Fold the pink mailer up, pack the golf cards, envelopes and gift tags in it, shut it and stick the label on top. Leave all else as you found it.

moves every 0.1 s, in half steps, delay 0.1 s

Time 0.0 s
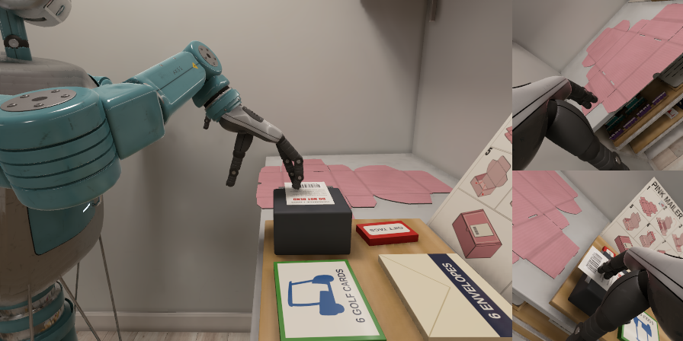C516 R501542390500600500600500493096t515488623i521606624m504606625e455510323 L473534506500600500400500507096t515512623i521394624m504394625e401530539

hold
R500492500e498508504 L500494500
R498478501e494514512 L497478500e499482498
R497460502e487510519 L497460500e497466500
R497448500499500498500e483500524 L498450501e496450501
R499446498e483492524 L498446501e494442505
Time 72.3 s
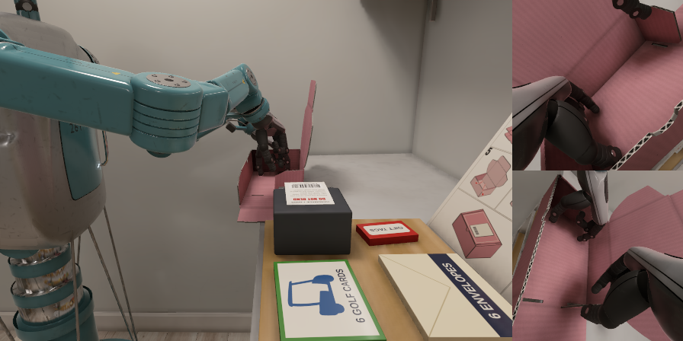C516 R509548442516598490566497575014t514526624i515566625m507543569e469508358 L510566483500600497402501521041t515491624i515414626m507456570e422544507

R432492470543546484500t501496500i500505500m500500505 L494534502503498508500t500499500i500502500m500500497
R419492467544550478500 Lt501500500i501501500m500500497
R426490469536544479500 Lt501501500i501500500m500500499
R442494475526536481500 Lm500500501
R467516482514524485500 Lt500502500i500499500m500500502
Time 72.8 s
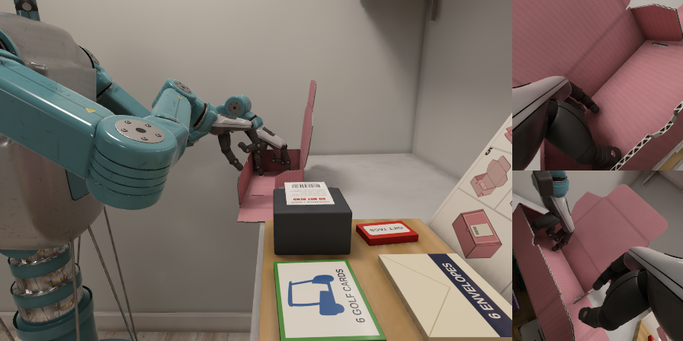C516 R490545435536592515585461536020t515522624i515571625m507543574e460523347 L510567483500600498402500520041t515491624i515414625m506456568e422544507

R486540491506512491500e482528496 Lm500500503
R496552495501506494500e484522494
R503550498 Lt500503500m500500502
R529534499498490501500 Li500498501m500500502
R558514502498474504500
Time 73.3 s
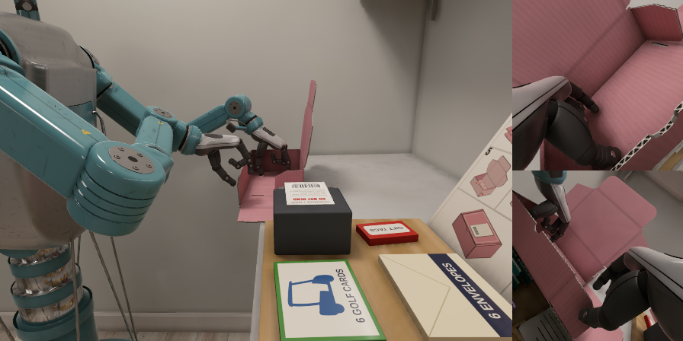C516 R492555434539591516583458536021t515522624i515571625m507543574e456528344 L510567483500600498402500520041t515491624i515414625m506456572e422544507

R569504517497458507500
R565502535496448508500e527440483
R550500553494444509500 Lm500500501
R535500566493444510500t500502500
R514500574493456510500
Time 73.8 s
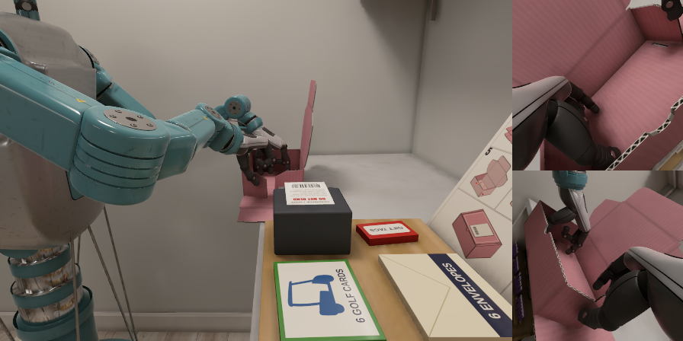C516 R504555446522594525561467572022t515521625i515571625m507543574e463514343 L510567483500600498402501520041t514491624i515414626m506456573e422544507

R498500573493472510500t500502500
R486502559493486507500
R480502541494496505500t501502500e512488541
R480504527495500504500
R484498519498502501500i500501501
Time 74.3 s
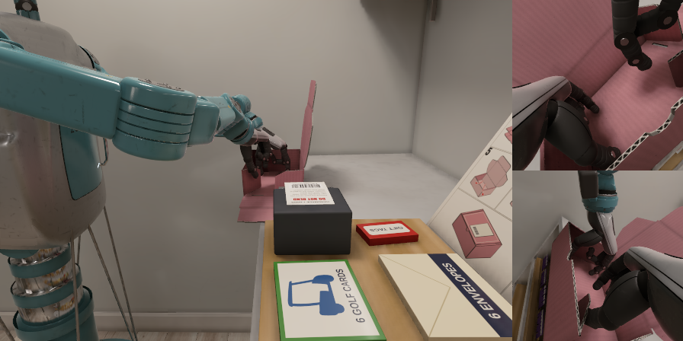C516 R499556457515597521555474579020t514522625i515571625m507543574e468509355 L510567483500600498402501520041t514491624i515414626m506456573e422544507

R490468503508516494500i500501500
R496438484517536486500t502499500i500502500
R488446459522546479500
R476474443523548474500t502497499
R466492429521550470500t500497500i500501500e464564467
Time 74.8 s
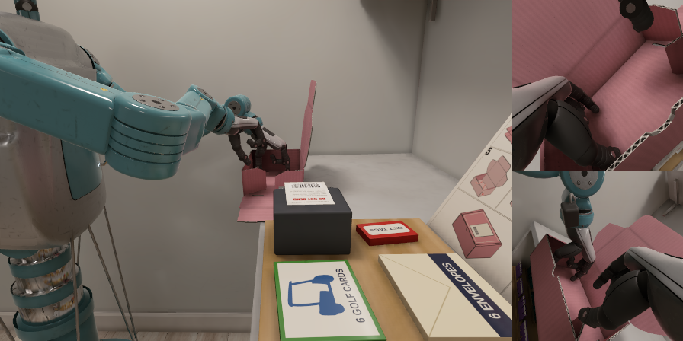C516 R494545449539588528571452551023t516521624i515573625m507543574e464517350 L510567483500600498402501520041t515491624i515414626m506456573e422544507

R458496422516548471500t499498500
R462504424511546475500
R472516431507546475500
R478530439501546477500
R479542444498546480500
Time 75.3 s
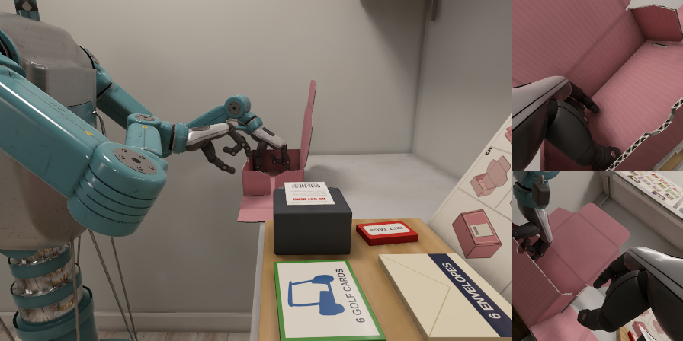C516 R487546431564575515573434519024t515519624i515574625m507543574e454532347 L510567483500600498402501520041t515491624i515414626m506456573e422544507

R484554447494544482500e448566523
R488560452493542483500e436570521
R493542470493528490500e452546515
R497518490
hold
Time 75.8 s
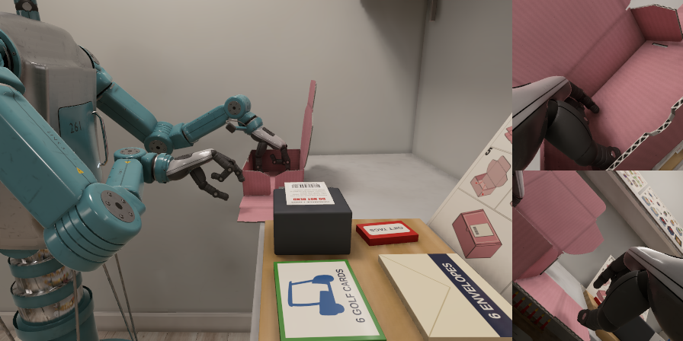C516 R484555421574567493568426502025t515519624i515574625m507543574e443544351 L510567483500600498402501520041t515491624i515414626m506456573e422544507

R503504500500502500500
hold
hold
R506532491499506498500e476520498
R506560481498512497500e450536496
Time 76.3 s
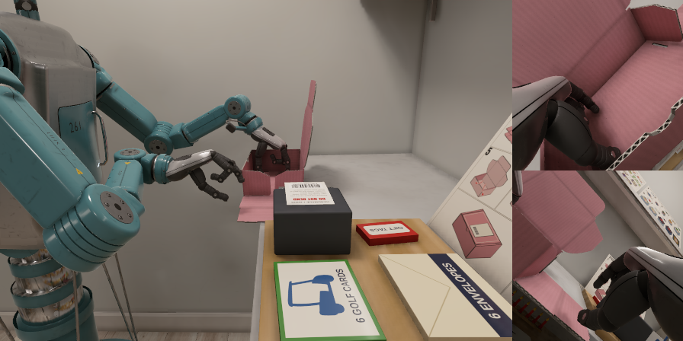C516 R484560419574567490567426500025t515519624i515574625m507543574e441546351 L510567483500600498402501520041t515491624i515414626m506456573e422544507

R508560480498512497500e446536497
R516542484499510498500e459524498
R529524489e476514498
R543512491e496502495
R547506493
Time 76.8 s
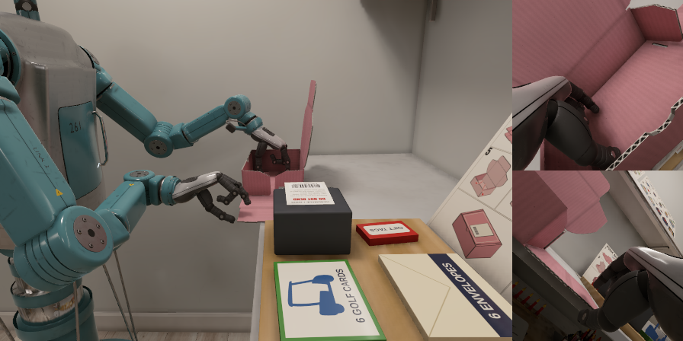C516 R491567415574565485566425496025t515519624i515574625m507543574e433552350 L510567483500600498402501520041t515491624i515414626m506456573e422544507

R544500496t500499500i500501500
R527486500
R514468502500498500500t500497500i500503500
R506452505503496500500
R506442508503494500500t500497500i499503500e519484496
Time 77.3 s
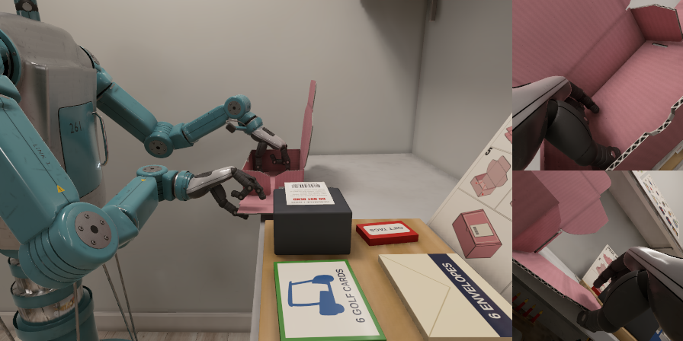C516 R495561415574566487566425497029t515516624i515577625m507543574e436550349 L510567483500600498402501520041t515491624i515414626m506456573e422544507

R508440514502494499500t500497500i500503500e523484501
R508442519502492499500t500497500e524486505
R509444526503490500500t500497500i500504500e521488509
R511448532504488502500e523486511
R511452536506484501500t501497500i500504500
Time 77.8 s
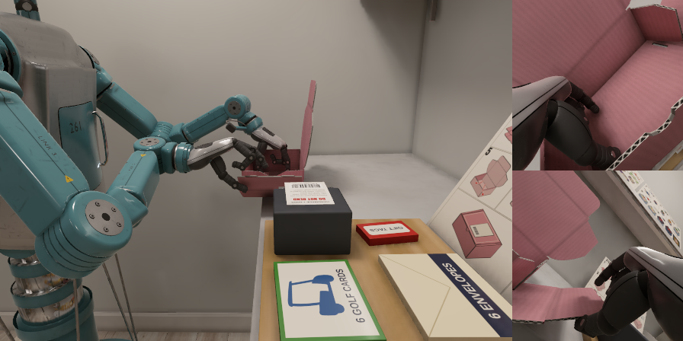C516 R497546421575566494566425500038t514509624i515581625m507543574e442546351 L510567483500600498402501520041t515491624i515414626m506456573e422544507

R510458537507478500500i500503500
R509462540510474500500t501497500i500504500
R510468542511474502500t501497500
R512472543511472502500t501496500i500504500
R512476543511472505500t501497500
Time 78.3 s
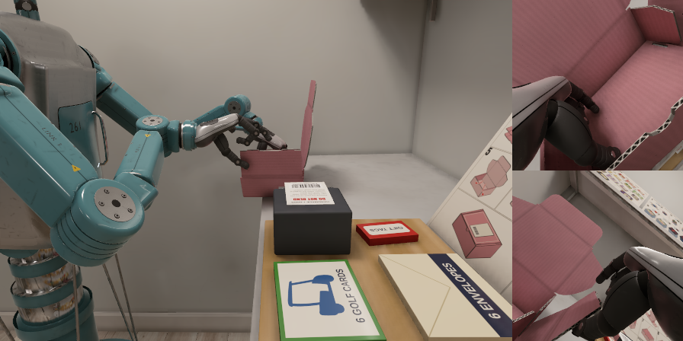C516 R499536432574566517565425509047t515504624i515587625m507543574e446542351 L510567483500600498402501520041t515491624i515414626m506456573e422544507

R513482545511476505500t501497500i500504500e520482500
R513490549510480507500t501497500i500503500e520484510
R519498558507486520500t502498500e524486537
R524506564502496533500i500501500e526486563
R524518557496506540500t502501500e525486578
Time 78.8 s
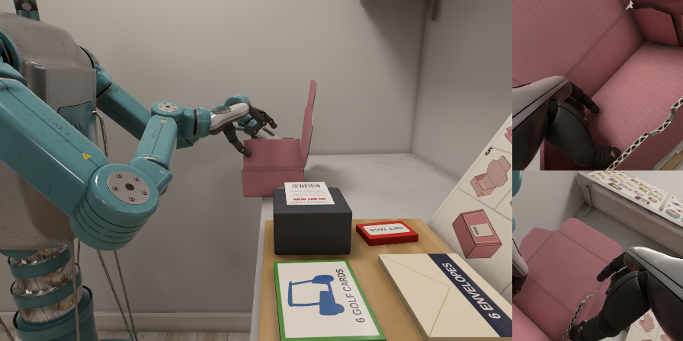C516 R502533446560574531574434514053t514499624i515591625m507543574e452538358 L510567483500600498402501520041t514491624i515414626m506456573e422544507

R522526541492514543500e517484579
R519530526491520546500t505503501e511484576
R517532517492524550500t506503501e507482571
R515538504494524554500e506484560
R516538496497524554500t505501500
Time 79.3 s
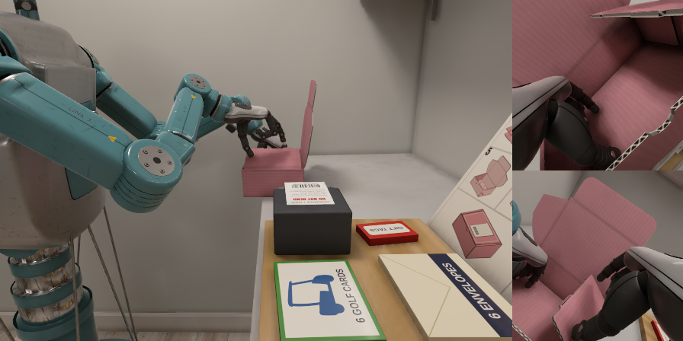C516 R505541452527595518596472502049t515503625i515591625m507543574e456533376 L510567483500600498402501520041t514491624i515414626m506456573e422544507

R513524493499520550500t504500500
R509510496500512542500e513474525
R507502493500488527500t502499500e526468484
R508500487499464516500t501498500i500501500e531468451
R508502480499446508500t498499500e523478436
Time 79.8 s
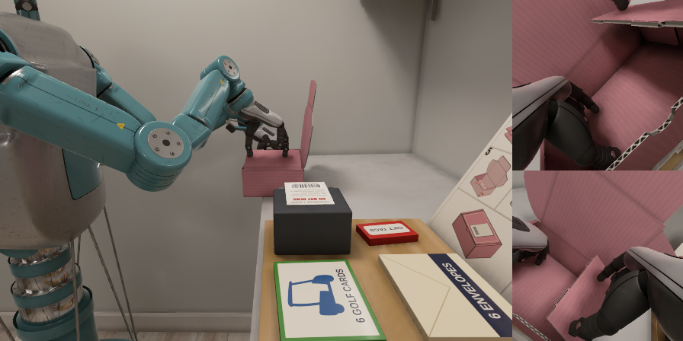C516 R505544449495599516600504506050t518503625i515592625m507543574e460526377 L510567483500600498402501520041t514491624i515414626m506456573e422544507

R508502477501438504500t497499500e513490439
R508506480503442493500
R507512483509452481500i501499500
R505520486515464469500t499500500
R503526490521476458500
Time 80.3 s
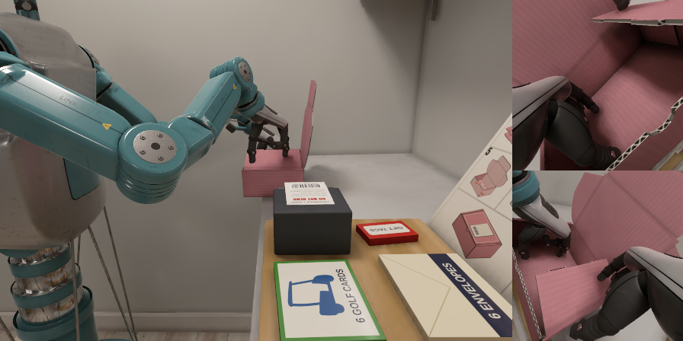C516 R507545444503598521584486552051t515502625i515592625m507543574e460528361 L510567483500600498402501520041t514491624i515414626m506456573e422544507

R502534499525492450500
R499536506528504450500
R497526507520506466500
hold
hold
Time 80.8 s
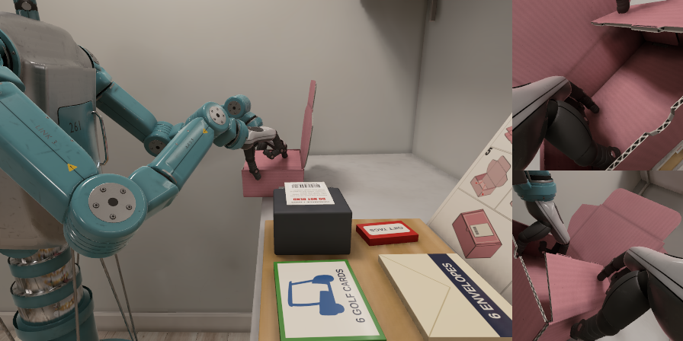C516 R507550444531588535576454547051t515502625i515592625m507543574e447541352 L510567483500600498402501520041t514491624i515414626m506456573e422544507

hold
hold
R505510511484490512500t500501500i500496501
R506516518469482522500t500508501i500490501m500500499
R506516515465482523500t501520500i502478500m500500497
R503514508468488521500t502533496i503466495
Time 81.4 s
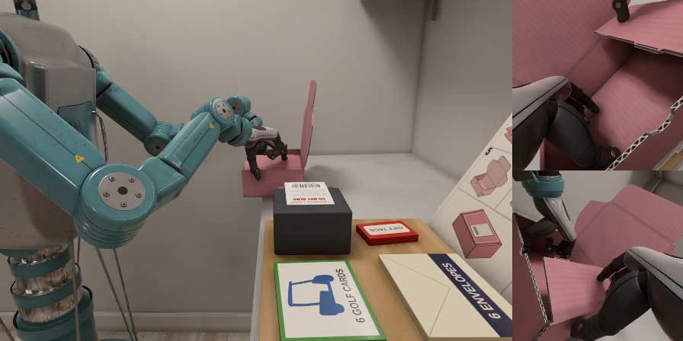C516 R507552446518596522575472560041t514507625i515583626m507544573e455534356 L510567483501600498402501520041t514491624i515414626m506456573e422544507

R505512506471490518500t503537493i503465492m500500497
R505510511476492518500t504527495i502480495m500500497
R505512511476492518500t505515497i501496499m500500499
R504512509474492516500t505506499i499509502m500500502
R505512506476492515500t504495500i498520503m500500505
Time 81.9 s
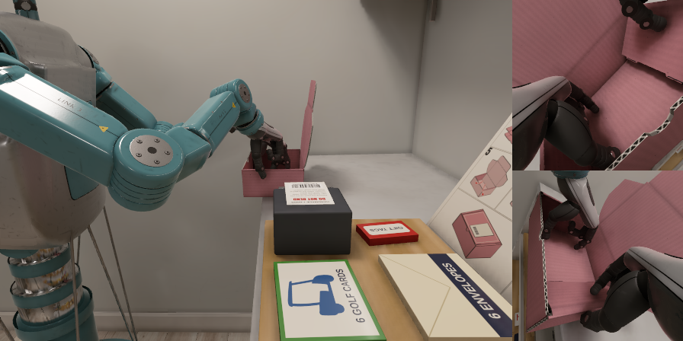C516 R506554446502600499572499570018t511520624i517561622m507543570e462525365 L510567483500600498402501520041t514491624i515414626m506456573e422544507

R504512505478492514500t504499500i497515503
R505512504481490511500t505498501i498512502
R506510501484490509500t503503501i499503501
R504510499485490506500t502509499i501494499m500500499
R503510500486488505500t501517497i501484497m500500497
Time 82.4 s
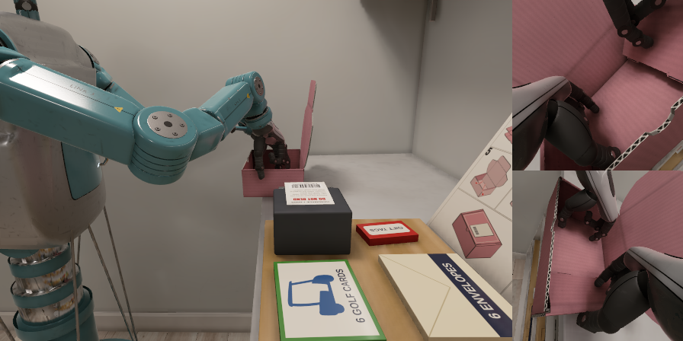C516 R506556446495599484565516574029t515517625i515579626m507544574e464520372 L510567483500600498402501520041t515491624i515414626m506456573e422544507

R503508500488484504500t502527493i503472493
R504508499490480503500t504538486i505465487m500500497
R504506499492472499500i504475490m500500497
R506508498492462496500t504528490i502485495m500500497
R504508495493460497500t503521494i501491498m500500497
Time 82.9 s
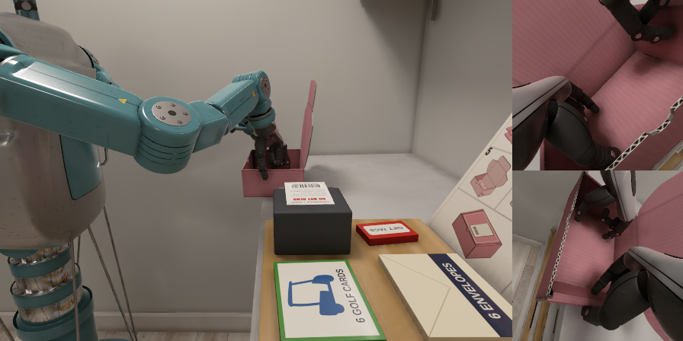C516 R506557445499596473549524584008t515528623i517560622m507544569e465517374 L510567483500600498402501520041t514491624i515414626m506456573e422544507

R504512495493466497500t501514497i500497500m500500497
R506520495490478500500t500508498i500500501m500500497
R507528500490490503500t498504499i500503501m500500497
R508532504489498505500t499501500i500504501m500500497
R506530505491500504500t500501500m500501499
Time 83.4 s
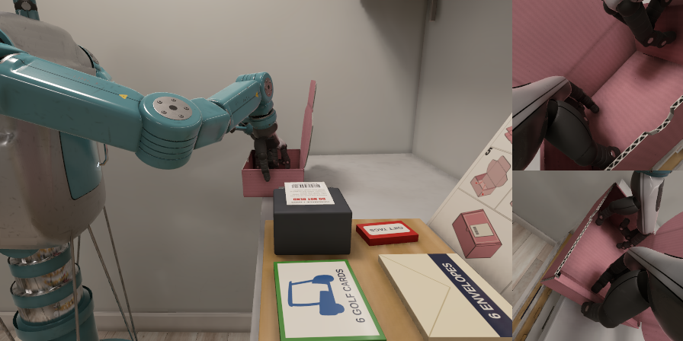C516 R506559444506594468529529591010t515530623i516565624m507544565e466516376 L510567483500600498402501520041t514491624i515414626m506456573e422544507

R505520504t501501500i500498500m500500501
R504510499t501505499i500498500m499500510
R502506496t502521495i502484496m500499508
R503506493t504533487i504472489m500500502
R501506492t505536485i505466485m500500497
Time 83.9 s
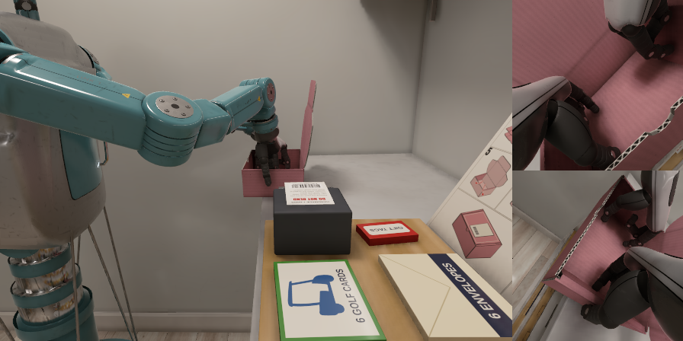C516 R506561445505594465528532590011t514530624i516568625m506543572e465516377 L510567483500600498402501520041t514491624i515414626m506456573e422544507

R503504490i506465484
R501502494t505532485m500500497
R502502496t505532484i503480490m500500497
R501502494
R501500494m500500497
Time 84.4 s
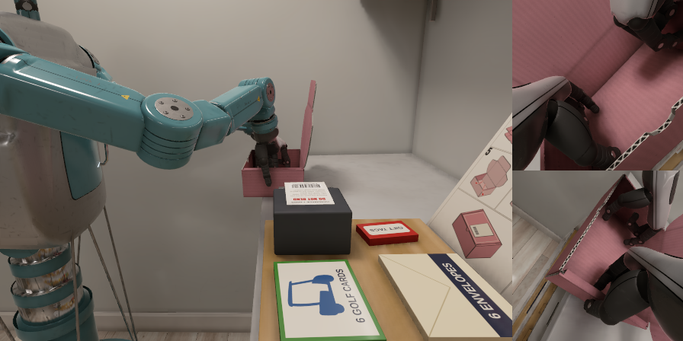C516 R506561443505594465528532590000t515536622i518555622m506545568e466516376 L510567483501600498402501520041t515491624i515414626m506456573e422544507

Ri503478489m500500497
hold
R502500496
hold
R502500499m500499498
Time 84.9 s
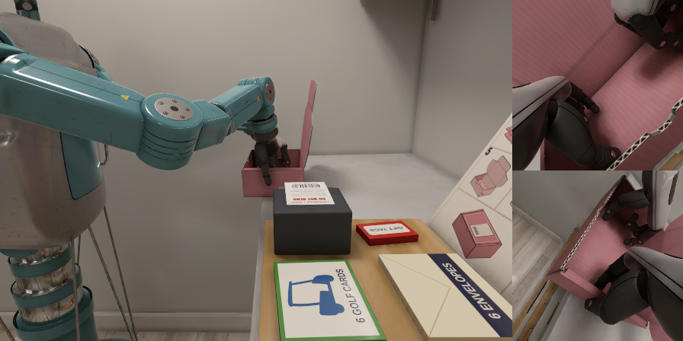C516 R506560443505594465528532590000t515537622i517556622m506546565e466516375 L510567483501600498402501520041t515492624i515414626m506456573e422544507

hold
hold
R502506499
R503510500
R502516499
R502520499
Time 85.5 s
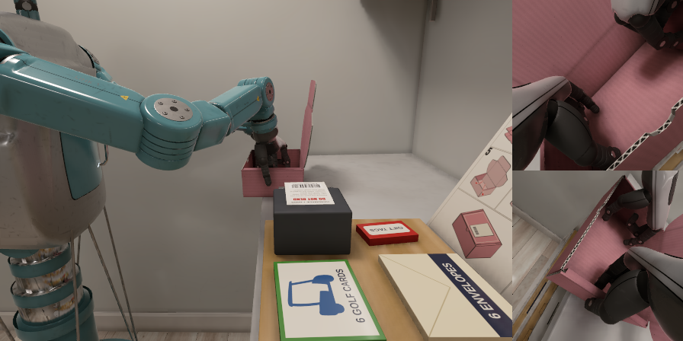C516 R506561443505594465528532590000t515537622i517556622m506545563e465517375 L510567483500600498402501520041t514491624i515414626m506456573e422544507

R502526499
R502530499
R502534499t505530485i504477488
R502538499
Re499506498
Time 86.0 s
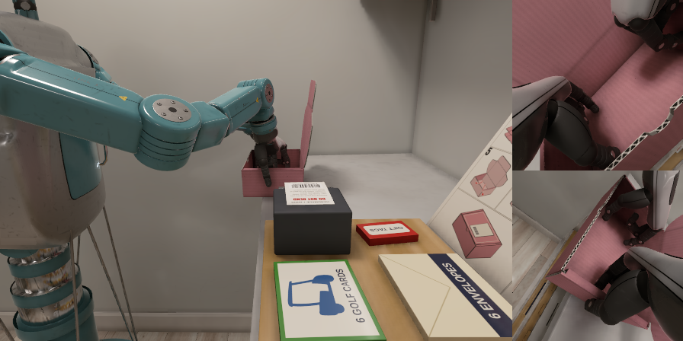C516 R506562443506594466528531591000t513535623i517554621m506545562e465517376 L510567483500600498402501520041t514491624i515414626m506456573e422544507

R502534496
hold
hold
R501512494t506530487i503483492 L505512504501502504500
R501496494t506527488i503485493 L514494505499504498500
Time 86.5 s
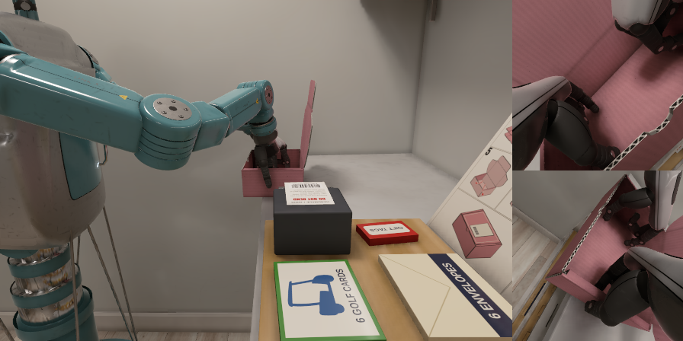C516 R506562444506594466528531591000t513535623i517554621m506545562e466517375 L510566483500600498402501521042t515492624i515414626m506456573e422544507

R502494496t505525490i502486494 L525488504497502485500
R502494496t504524490i502486494 L530488498495500476500t500502500i500498499m500500502
R505496496497500500500t504522491i502487494 L533496494497498482500
R506500498 L524500495i500499500m500500501
Ri502488495
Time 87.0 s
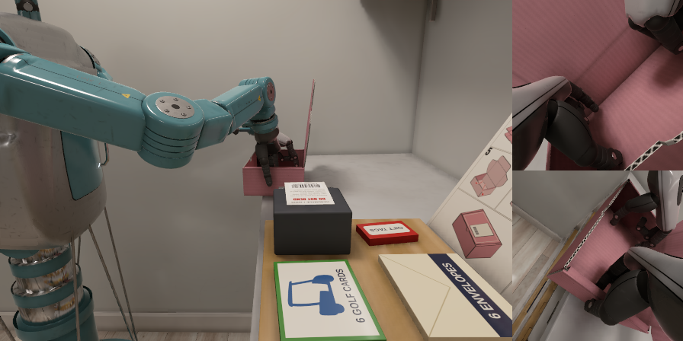C516 R507561443505593464528533590000t514535623i517554622m506546563e466516375 L518565483513599495403513521046t515495624i515411625m506456574e422544507

Rt503521492
R500500500500500500500 L500500500
R502500499 L509498499500500497500
R502498496 L522496496501500492500
R513498491 L532498489501500492500e516488496
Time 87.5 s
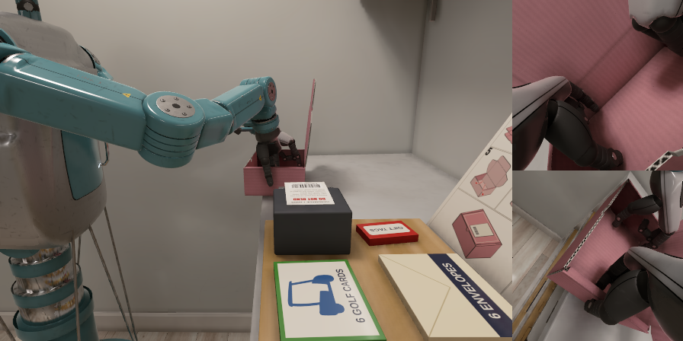C516 R507560442505593465528533590000t514535623i517554622m506546563e466515375 L520564482515599496404516521047t515495624i515411626m506456574e423543506

R527500483500498500500 L540500484500498497500e528478497
R539502479500496500500 L545500480500496500500e536468496
R544502476500496500500 L544500476e537466493
R546500474 L541500475502496499500e534470485
R547500473500496500500 L538502475e531474475
